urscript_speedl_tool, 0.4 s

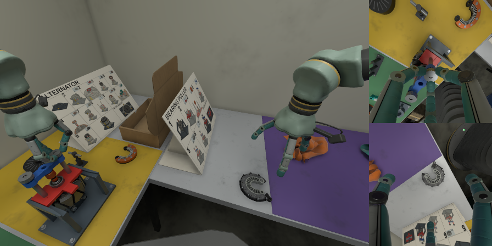R 286 363 328, 0 100 0, -99 0 -15, 142, tips 0 -82 147, 71 41 147, -71 41 147. L -366 341 301, 0 100 -1, 66 0 75, 21, tips 0 19 145, 16 -9 146, -17 -9 145. Base. Camera 1390, 0 62 79, 100 0 0

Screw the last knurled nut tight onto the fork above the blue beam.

speedl(in_tool([0.000, 0.000, 0.000, 0.00, 0.00, 0.00]), a=5) # right
rq_move(0) # right
set_thumb([0.000, 0.000, 0.000]) # right
set_index([0.000, 0.000, 0.000]) # right
set_middle([0.000, 0.000, 0.000]) # right
speedl(in_tool([0.000, 0.001, -0.002, 0.00, 0.00, 0.10]), a=5) # left
rq_move(244) # left
set_thumb([0.003, 0.025, 0.015]) # left
set_index([0.026, -0.024, 0.023]) # left
set_middle([-0.036, -0.009, 0.025]) # left
set_base([0.000, 0.000, 0.000])
